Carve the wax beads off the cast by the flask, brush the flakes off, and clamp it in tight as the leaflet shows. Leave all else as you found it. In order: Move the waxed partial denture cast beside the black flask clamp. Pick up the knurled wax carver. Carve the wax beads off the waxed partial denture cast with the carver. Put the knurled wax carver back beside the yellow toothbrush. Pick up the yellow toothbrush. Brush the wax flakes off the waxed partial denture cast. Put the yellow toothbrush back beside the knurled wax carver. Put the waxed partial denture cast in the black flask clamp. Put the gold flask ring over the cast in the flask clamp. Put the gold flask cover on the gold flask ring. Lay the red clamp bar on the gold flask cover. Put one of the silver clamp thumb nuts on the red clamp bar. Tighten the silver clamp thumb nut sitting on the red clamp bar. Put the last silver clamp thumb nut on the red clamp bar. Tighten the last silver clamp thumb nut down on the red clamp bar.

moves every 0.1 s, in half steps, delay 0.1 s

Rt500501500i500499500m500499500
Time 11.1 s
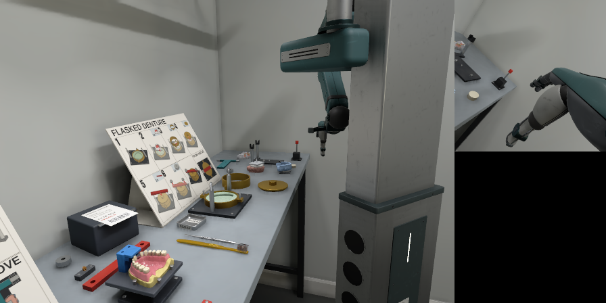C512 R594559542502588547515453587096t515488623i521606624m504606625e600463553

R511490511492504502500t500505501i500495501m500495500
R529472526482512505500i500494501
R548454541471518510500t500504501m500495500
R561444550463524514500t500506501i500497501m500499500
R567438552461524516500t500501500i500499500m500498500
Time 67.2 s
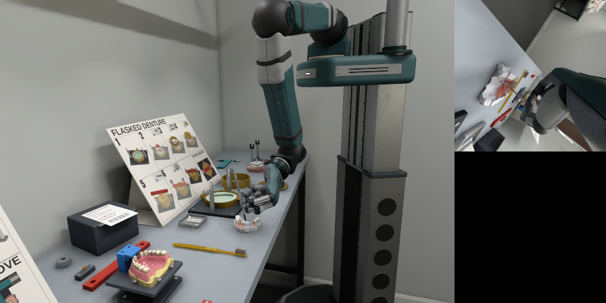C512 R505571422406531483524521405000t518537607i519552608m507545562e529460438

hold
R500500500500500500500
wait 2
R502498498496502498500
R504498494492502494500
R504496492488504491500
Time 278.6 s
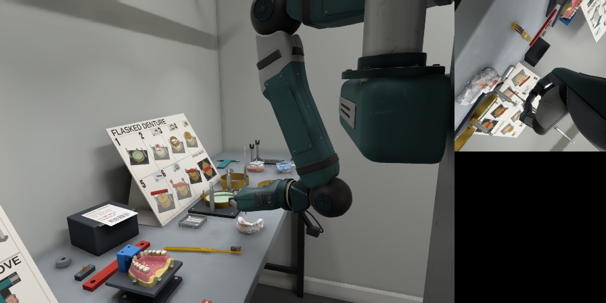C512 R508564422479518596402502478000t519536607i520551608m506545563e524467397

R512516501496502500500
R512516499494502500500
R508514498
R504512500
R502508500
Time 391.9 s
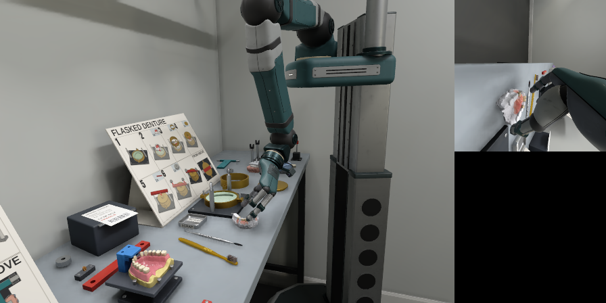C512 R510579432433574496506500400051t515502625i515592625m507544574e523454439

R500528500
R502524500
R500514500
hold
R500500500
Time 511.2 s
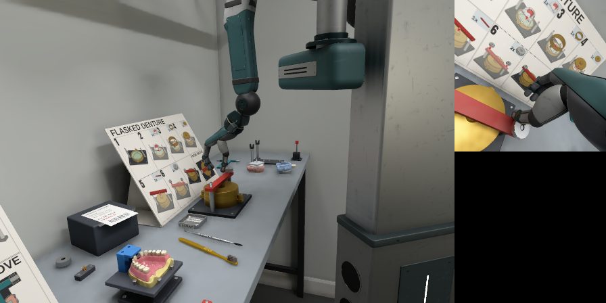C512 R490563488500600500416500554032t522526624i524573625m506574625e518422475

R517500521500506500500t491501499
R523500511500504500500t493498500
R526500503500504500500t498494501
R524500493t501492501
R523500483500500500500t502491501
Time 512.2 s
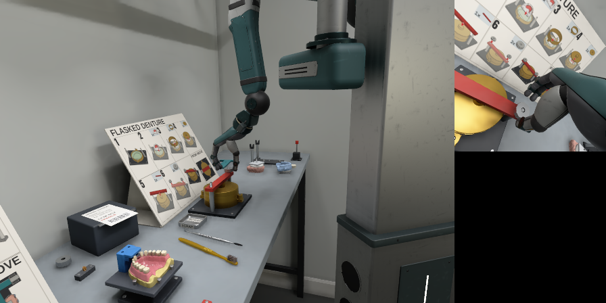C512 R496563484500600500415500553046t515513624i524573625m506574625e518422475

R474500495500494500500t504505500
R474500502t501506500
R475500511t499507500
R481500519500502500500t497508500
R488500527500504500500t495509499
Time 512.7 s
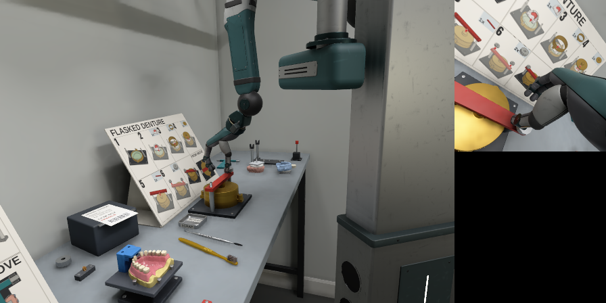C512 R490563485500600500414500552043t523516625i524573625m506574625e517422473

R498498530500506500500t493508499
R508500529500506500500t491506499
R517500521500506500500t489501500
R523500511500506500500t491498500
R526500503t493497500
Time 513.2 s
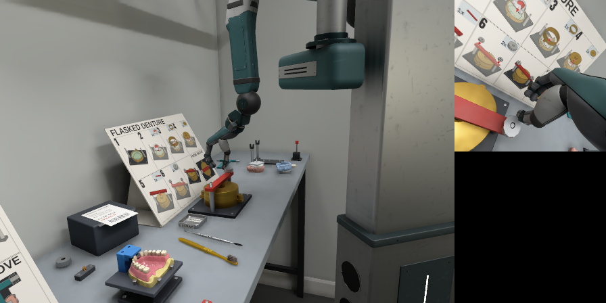C512 R492563491500600500418500557033t514526624i524573625m506574625e520422477

R524500497500502500500t497496500
R523500489t500496500
R517500483t503496501
R511500477500496500500t504496501
R502500474500494500500t505497501
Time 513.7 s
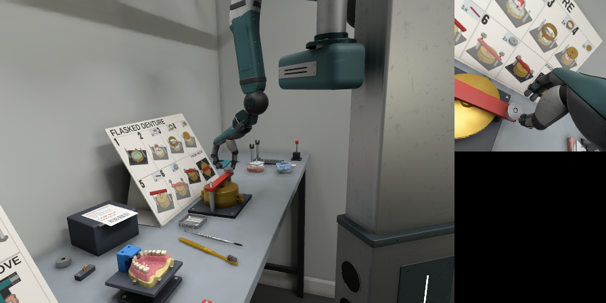C512 R497563488500600500418500557038t509521624i524573625m506574625e520422477

R494500474500492500500t507498501
R483500477500492500500t509500500
R477500485500494500500t509503500
R470500494500496502500t507506500
R472500504t504508499
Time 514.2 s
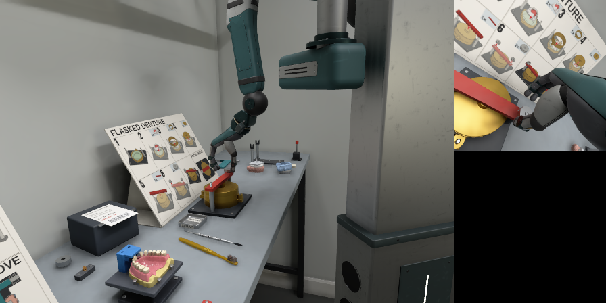C512 R494563483500600500414500552044t519514625i524573625m506574625e517422473

R473500512t500509499
R479498521500502500500t498509499
R486498527500504500500t495508499
R496500530500504500500t493506499
R508500529500506500500t491503500
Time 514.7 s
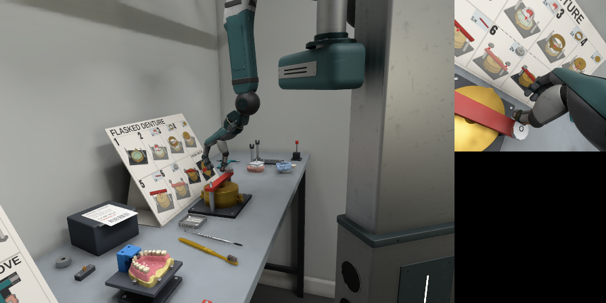C512 R490563488500600500416500554033t521525624i524573625m506574625e518422475

R517500521500506500500t492499500
R521500513500506500500t494497500
R524500505t496496500
R524500497500502500500t498495501
R523500489t500495501
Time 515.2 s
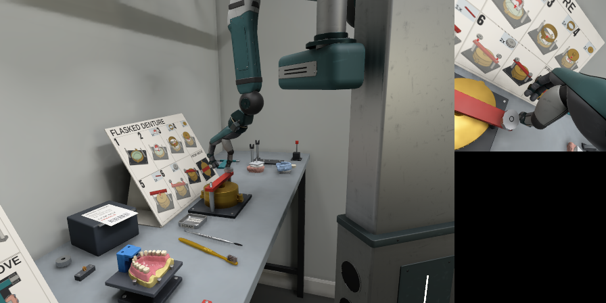C512 R495563491500600500418500558033t511525623i524573625m506574625e520422478

R519500481t501494501
R511500477500496500500t503494501
R506502472500494500500
R499500476500494500500t508493501
R497500488t508498501
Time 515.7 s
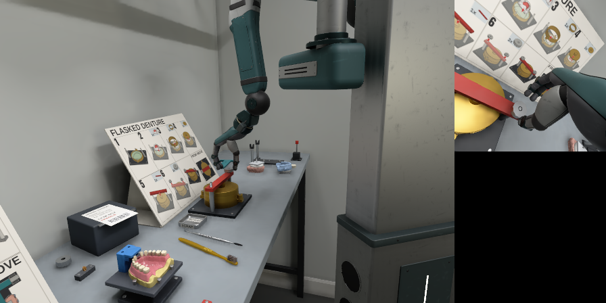C512 R497563486500600500416500555042t511516624i524573625m506574625e519422476

Rt507501500
Rt504503500
Rt503504500
R504500496506490496500t502505500
R511504487519468491500t501506500
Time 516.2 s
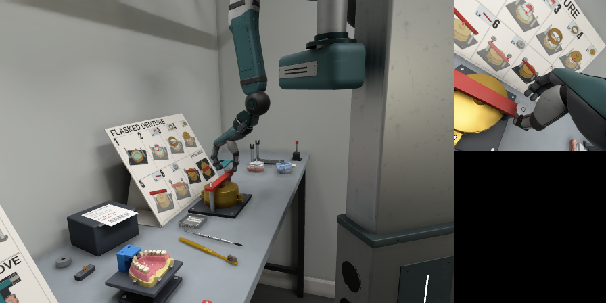C512 R498563485501600502415500552042t517516625i524573625m506574625e518422476

R513504483527456488500t500506499
R509502486529456488500t498503499
R504502492529458492500t498500500
R502502494530460494500t498499500
R500502494524468495500t499504500i500495500m500495500
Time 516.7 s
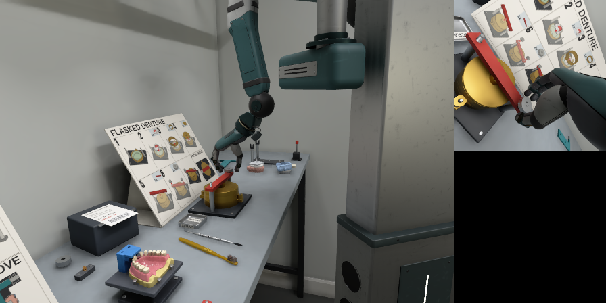C512 R500563483504595530401500515038t516521624i524573625m506574625e516425473

R500500498512484499500
R500500500t500504500i500495500m500495500
Rt500504500i500495500m500495500
Rt500504500i500494500m500495500
Rt499504500i500499500m500495500
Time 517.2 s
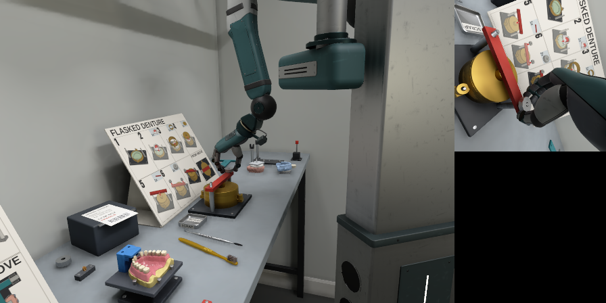C512 R499563483503594535400500508025t516526624i524567626m506566625e515426473

Rt500501500i500498500m500499500
Rt501514496i499491497m500494497
Rt503527490i498485495m500488494
hold
R500500500494506500500i498485495m499488495
R500498502484518501500t503528489i497483494m499486494
R500498502478528505500t504532487i497481494m499485494
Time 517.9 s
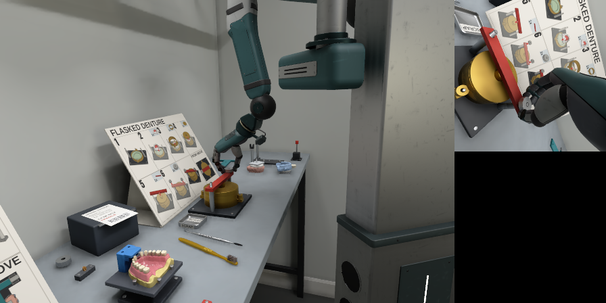C512 R499563483505595530401500514021t514529624i524565625m506564625e516425473

R500498504478530505500t506535485i497480493m499483493
R502498504478530507500
R500498502480532507500
R500498502479532509500t508535484m500486493
R500498502481532509500
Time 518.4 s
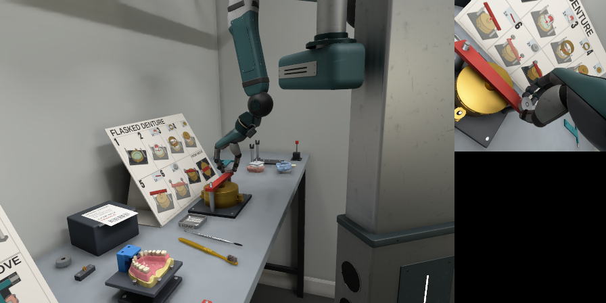C512 R499564483504600509409500542019t512529624i525564625m505562624e517423475

R500498502481530509500
R500498502481530511500
R500498502483532513500t510535485m501486494
R500498502483532513500
R500498502483532515500t511535484i495480492
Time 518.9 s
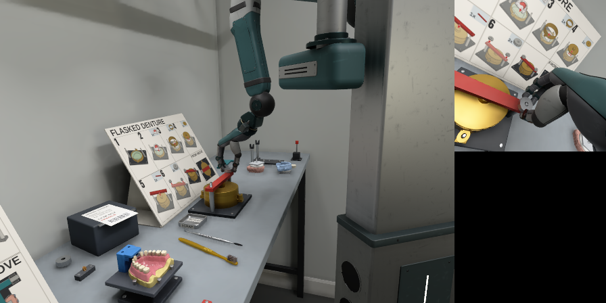C512 R500563484494600493424500565019t511529624i525564625m506562624e518424477

R500500500485532517500
R500500500485530517500
R500500500485530519500
R500500500489524515500
R498500500494512508500t511536484m499487495
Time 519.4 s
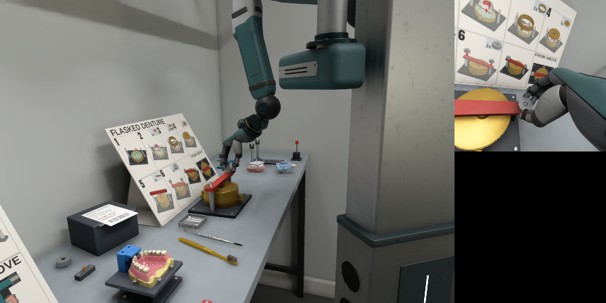C512 R500563484477596484444500583019t513529624i523565625m506562623e519427479

R496500498498504504500
hold
hold
Rt505519494i499489497m500494498
Rt499500500i500499500m500501500
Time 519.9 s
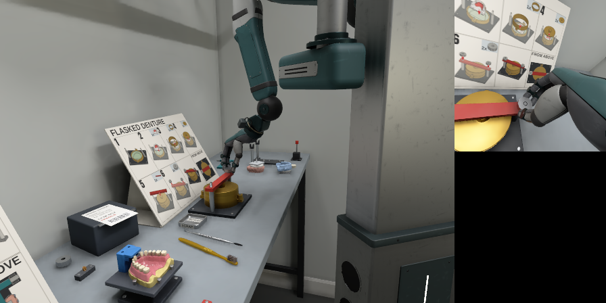C512 R500563484475596484445500584020t515529624i523566626m505561623e519427479

Rt499498500i500502500m500502500
Rt500497500i500504500m500504501
Rt501492499i500509499m501510501
Rt501492500i501507500m501512502
Rt501495500i501503500m502509501
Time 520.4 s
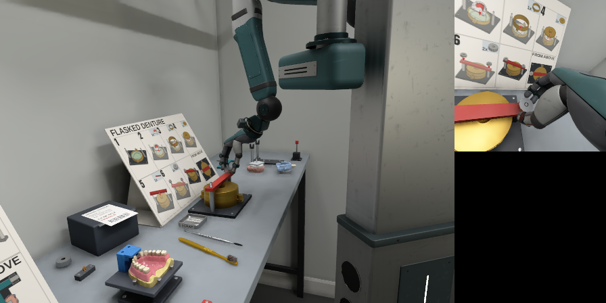C512 R500563483475595484445500584037t515520624i523574625m505571625e518427479

R500498502t500499500m501502500
R500498502504490492500t500501500m500499500
R498500500515470481500
R496500498521456475500
R496500496525452475500
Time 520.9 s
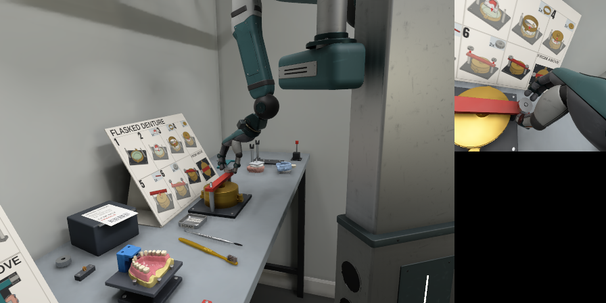C512 R500564484489599489431500572039t515520624i524574626m506574625e519425478

R496498496525452479500
R496498494527452482500
R496500494529452484500
R496500492531452486500
R498502492533450488500
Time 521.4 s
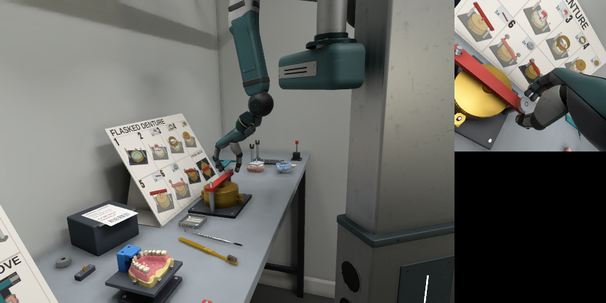C512 R499563483505599515406499534039t515520624i524574626m506573625e517423474

R500502492535452490500
R502502494528462494500t500505500i500495500m501496500
R500500496
R500500498504496500500i500494500m500495500
R500500500t500503500i500494500m500495500
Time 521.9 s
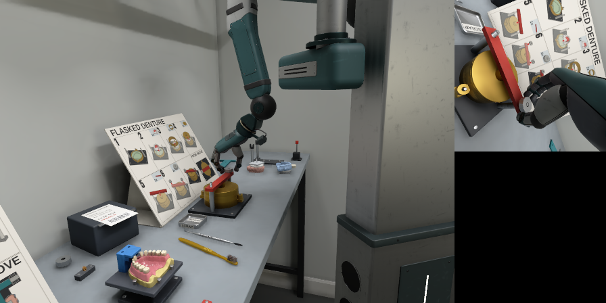C512 R499563483503594535400500509030t515524624i524569626m507569625e515426473

Rt500503500i500494500m500495500
Rt500504500i500500499m500495500
Rt500501500i500501499m499500500
Rt501512497i499491498m500495498
Rt502523492i498485496m500489495
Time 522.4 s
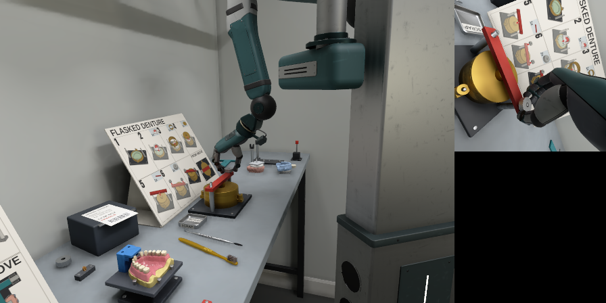C512 R499563483503594535400500509024t515527624i524567625m506566625e515426473

Rt502524492i498484496m500488495
R500500500494506500500t502524492i497484495m499488495
R500498502486518501500t503527490i497483494m499486494
R500498504480528505500t504529489i497482494
R502498504478530505500
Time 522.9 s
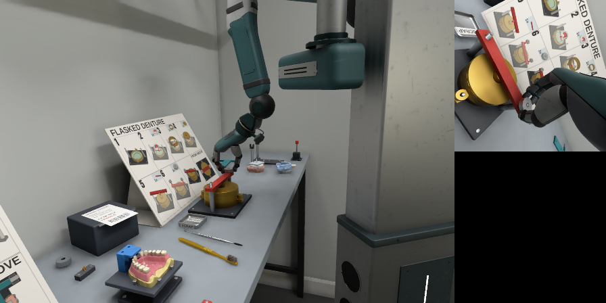C512 R499564483505597525402500520021t514528624i524564625m506564625e516424473

R502498504478530505500
R502498504480530507500i497483494
R502498504479532509500t506531487m499486494
R502498504481532509500t506533486i496482493m499485493
R502498504481530509500t507531487i496482494m500486494
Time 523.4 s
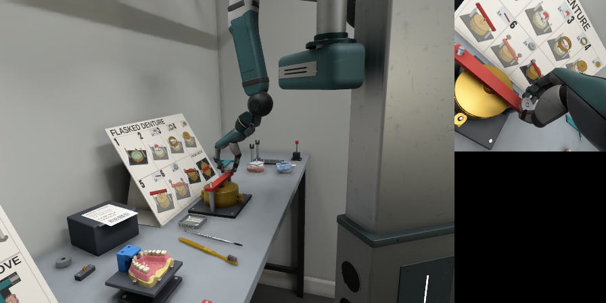C512 R499563483503600505412500547020t513529624i524564625m506564624e518423475

R502498504483530511500t506524491i497486495m500489496
R502498504483530513500t506525491i498485495
R504498502483530513500t507530489i497483494m499487495
R504500504483532513500t509533486i497482493m499485493
R504500504485532515500t510534485i497482493m500484493
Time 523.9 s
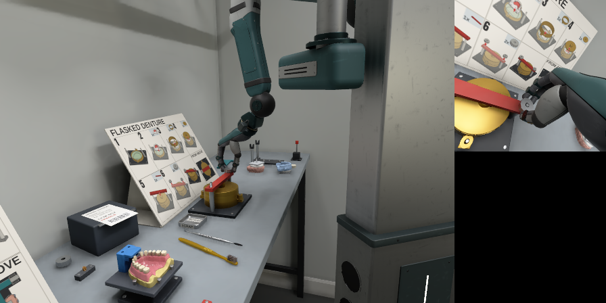C512 R499563483491599490428500569020t510529623i524563625m505564624e518424477

R506498504485532517500t512534485
R506500504485532519500m500483493
R504500504489524515500
R504500502496512508500t516533486i495482493m498482492
R502500502
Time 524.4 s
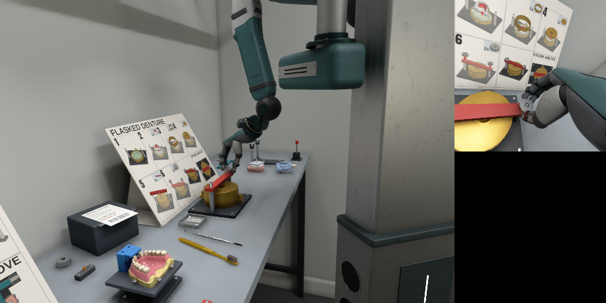C512 R500563483475595484445500583019t508530623i525563625m507564625e518427479

Rt517533485
hold
Rt509518495i498490497m500492497
Rt499500500i500499500m501500500
Rt500498500i500502500m500502500
Rt500496500i500504500m500504500
Rt503492500i500510499m500509500
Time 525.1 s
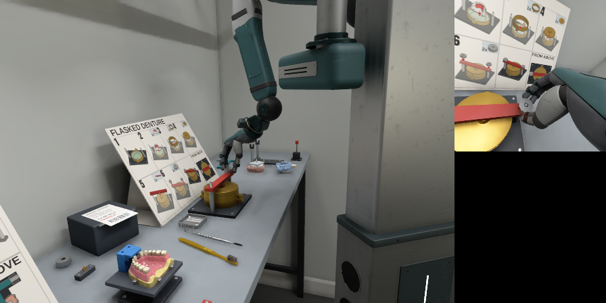C512 R500563484475595484445500584025t507526623i525566626m506566624e518427479

Rt506492501m500510501
Rt506495501i499505500m500505501
Rt504499501
R500500500504490492500m500499500
R498500500515470481500t501501500i500499500
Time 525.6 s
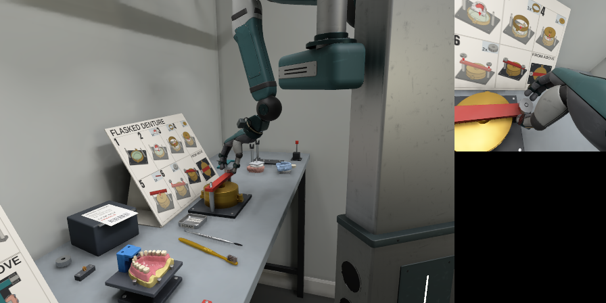C512 R500563484477596484443500582039t514520624i524574626m507574625e518427479

R496498498521456475500
R496498496523452475500
R494498496525452477500
R496500494527450480500
R498500494529450484500
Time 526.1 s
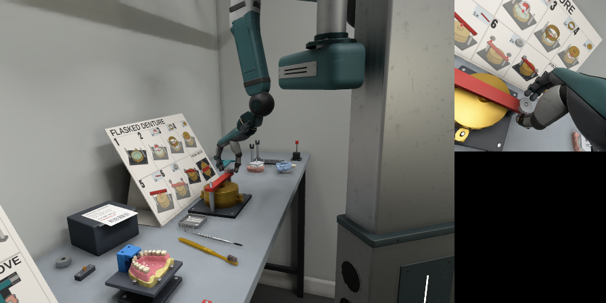C512 R500563484502600503414500551038t514520624i524573626m507574625e518423476

R498500492531452486500
R498502492533452490500
R500502492535452492500
R500502494528462494500t501504500i500494500m500495500
R500500496514482497500
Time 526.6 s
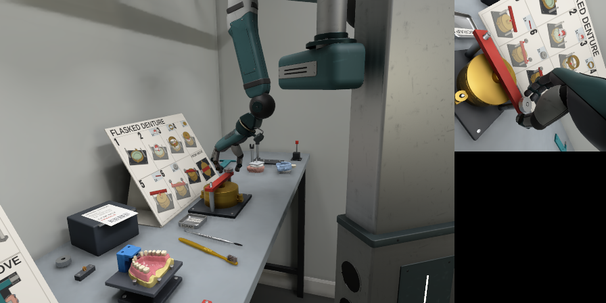C512 R499563483504594533401500511036t515521624i524572626m507572625e515425473

R500500500504496500500t500504500i500494500m500495500
Rt500504500i500494500m500495500
Ri500499500m500495500
Rt500504500m500495500
Rt500499500m500498500
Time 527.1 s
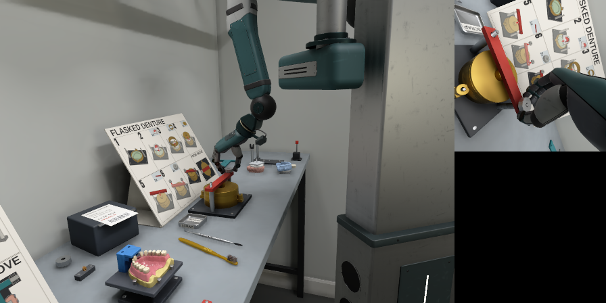C512 R499563483503594535400500509024t515527624i524566626m507565626e515426473

Rt501512497i499490498m500494498
Rt502523493i498484496m499489495
Rt503525491i498484495m499488494
R502500500494506500500t503526491i497484495m499488495
R502498502484518501500t503526491i497484495m500488495
R502498504478528505500t504528489i497483494m500486494
R502498504478530505500t505532487i497481493m499485493
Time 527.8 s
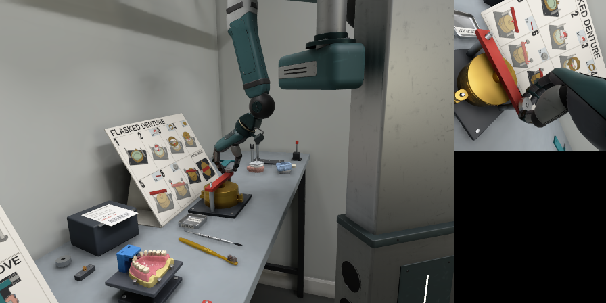C512 R499564483505597525402500520021t513528624i524565626m507564625e516424473

R502498504478530505500t507535485i497480493m499483492
R502498504480532507500
R504498504479532509500t510535485
R504498502481532509500
R504498502481530509500t513535485
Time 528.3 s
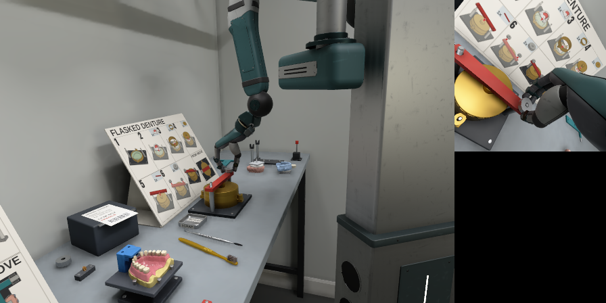C512 R499563483502600505411500547019t508529623i525563625m507563625e518423475

R504498502481532511500
R504498502481532511500
R504498502483532513500t517535485m498483492
R504498502483532515500
R506500502485532515500t520534485i496482493m498482492
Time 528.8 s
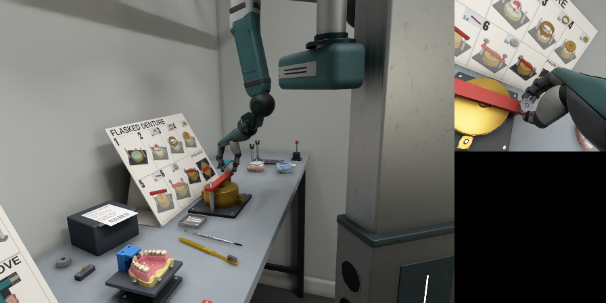C512 R499563483491599490428500569018t504530622i525562625m507564625e518424477

R506500502485532517500t522534485
R506500502485532519500
R504500502487526515500t525533485i496481492m498481491
R502500500494514508500t514531487i496482492m498483492
hold
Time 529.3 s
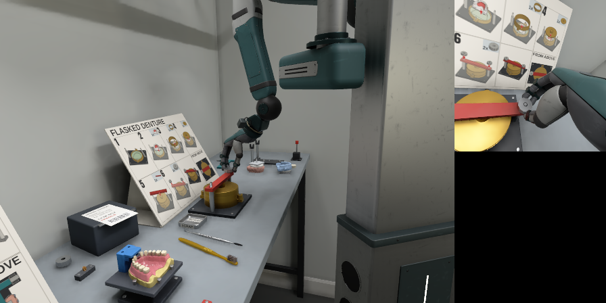C512 R500563484475595483445500583014t504533621i525563626m505561624e518427479

hold
Rt516528489i497481493
Rt509514496i499490497m500493497
Rt500499500i501500500m500500501
Rt500497500i500502500m500502500
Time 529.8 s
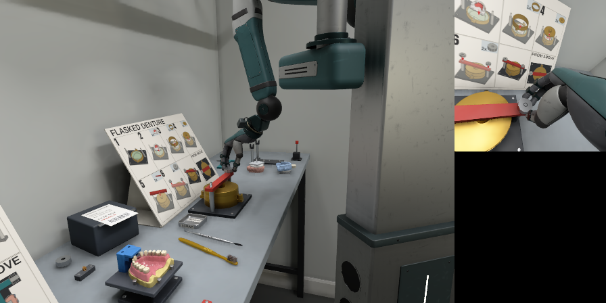C512 R500563484475595484445500584014t501534620i524564626m505562624e518427479

Rt501495501i499504500m500504500
Rt505488502i500510500m500510500
R500500500t510486503i500510500m501513501
Rt512489503i500506500m501509501
Rt508496502i500501500m501503501
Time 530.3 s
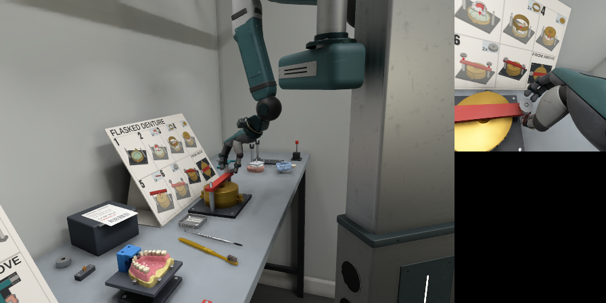C512 R500563484475595484445500584041t510520624i524575626m505575625e518427479

Rt505500501m501499500
hold
hold
hold
R498470498506490494500
R493444488511476489500
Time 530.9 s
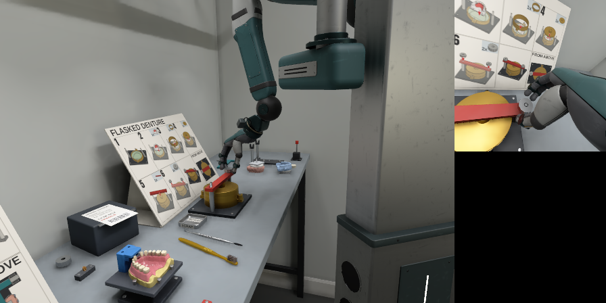C512 R499561484477596484443500582040t515519624i524574626m506574625e519425479

R481448453513464487500
R467466418513454489500
R456484397513448491500
R451494385510446493500
R451498381510446493500
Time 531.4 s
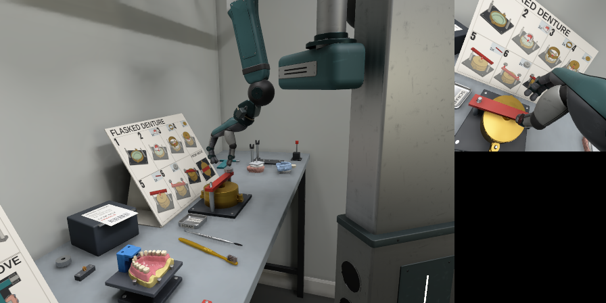C512 R491553464492599490414498551040t515519624i524574626m506574625e515414460

R451498379510448495500
R447498381508450496500
R441498382508452496500
R434500386506458498500
R428500390506462498500
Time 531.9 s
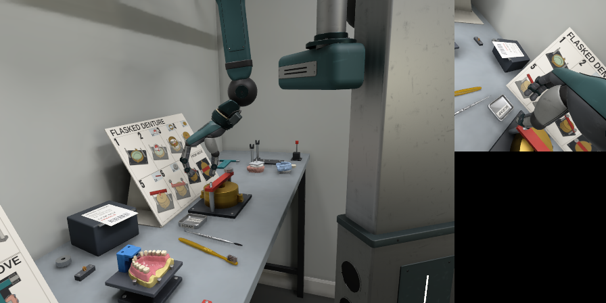C512 R477553434499600497400499509040t515519624i524574626m506574625e511412437

R422502397504468498500
R413502405502474500500
R407502412500480502500
R405502418500484502500
R402502424500488500500
